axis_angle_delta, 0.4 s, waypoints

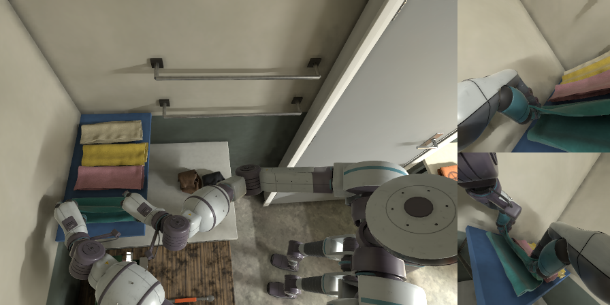R 896 52 1238, 55 -26 -79, 71 -35 61, 0, tips 20 44 154, 27 61 154, 6 59 154. L 1079 110 1236, 49 -36 -80, -64 48 -61, 0, tips 21 -45 154, 33 -62 155, 6 -59 154. Base. Camera 551 304 2227, 3 -49 -87, -98 -21 8

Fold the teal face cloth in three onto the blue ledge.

right position: -0.3 0.9 -0.2; rotation: 0.34 0.94 -0.01 2.0; gripper: 0.0; thumb: 0.4 3.0 -1.1; index: 0.2 -1.9 -0.8; middle: 0.1 -0.8 -0.4
left position: -0.4 1.0 -0.3; rotation: 0.55 0.84 -0.01 2.3; thumb: 0.3 -3.2 -1.3; index: -0.5 1.9 -0.9; middle: 0.1 0.7 -0.4
base: 0.0 0.0 0.0
